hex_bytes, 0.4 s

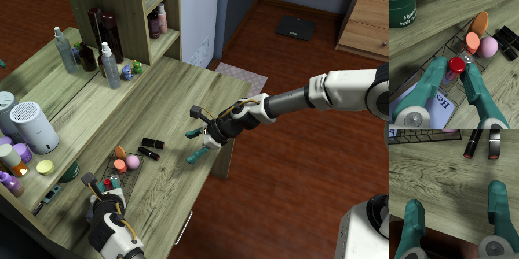R 0 710 499, -71 70 -3, -4 0 100, 72. L -215 721 380, -26 51 82, 95 -1 31, 16. Camera 815, 1 78 62, 100 -1 0

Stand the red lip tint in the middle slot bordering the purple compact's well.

8008008008008008000007447FB87B800800800D2D
